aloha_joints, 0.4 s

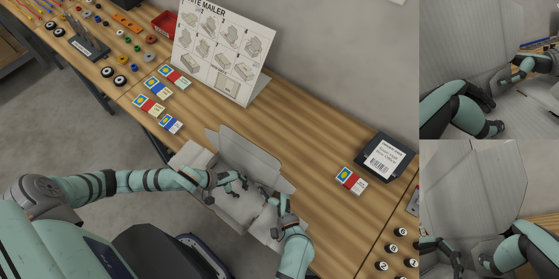R joints 17 17 -16 87 109 -47 -1, 484 -46 891, -6 94 -34, 94 17 29, 5, tips 13 32 102, 17 51 104, 4 48 103. L joints 20 21 -39 113 31 -66 80, 431 -3 868, 6 -58 -82, -99 5 -10, 23, tips 13 -21 105, 18 -57 105, 4 -57 105. Torso joints 282. Base. Camera 238 -137 1678, 29 38 -88, 69 -72 -8
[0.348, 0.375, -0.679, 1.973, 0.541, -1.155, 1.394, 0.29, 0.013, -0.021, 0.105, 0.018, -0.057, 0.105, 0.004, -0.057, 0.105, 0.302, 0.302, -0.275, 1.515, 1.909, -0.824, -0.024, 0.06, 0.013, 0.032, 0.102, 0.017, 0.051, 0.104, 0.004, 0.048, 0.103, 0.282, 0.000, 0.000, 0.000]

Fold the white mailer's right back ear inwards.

[0.349, 0.373, -0.685, 1.942, 0.551, -1.143, 1.390, 0.35, 0.013, -0.021, 0.105, 0.018, -0.057, 0.105, 0.000, -0.068, 0.110, 0.305, 0.296, -0.277, 1.501, 1.913, -0.828, -0.035, 0.00, 0.015, 0.048, 0.096, 0.017, 0.036, 0.099, 0.004, 0.045, 0.103, 0.281, 0.000, 0.000, 0.000]
